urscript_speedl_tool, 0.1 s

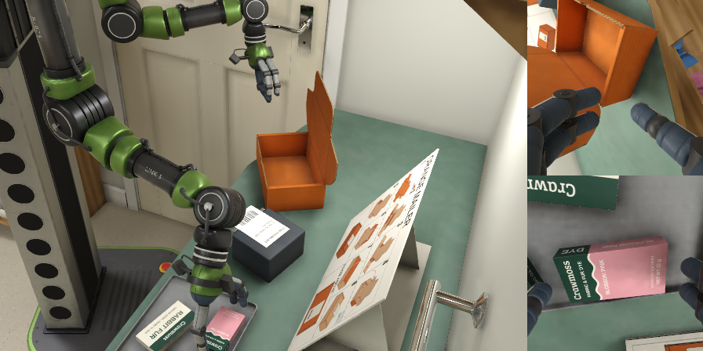R -60 867 639, 16 99 -7, 47 -1 88, 109, tips 0 -63 146, 12 62 147, -12 62 147. L 34 762 1312, 30 65 -70, -25 76 60, 25, tips 0 22 145, 12 -20 146, -12 -20 146. Base. Camera 908, 1 62 78, 100 -2 0

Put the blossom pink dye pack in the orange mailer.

speedl(in_tool([0.006, -0.001, 0.036, 0.00, 0.00, 0.00]), a=5) # right
rq_move(35) # right
set_thumb([0.000, 0.000, 0.000]) # right
set_index([0.000, 0.000, 0.000]) # right
set_middle([0.000, 0.000, 0.000]) # right
speedl(in_tool([0.000, 0.000, 0.000, 0.00, 0.00, 0.00]), a=5) # left
rq_move(203) # left
set_thumb([0.000, 0.000, 0.000]) # left
set_index([0.000, 0.000, 0.000]) # left
set_middle([0.000, 0.000, 0.000]) # left
set_base([0.000, 0.000, 0.00])
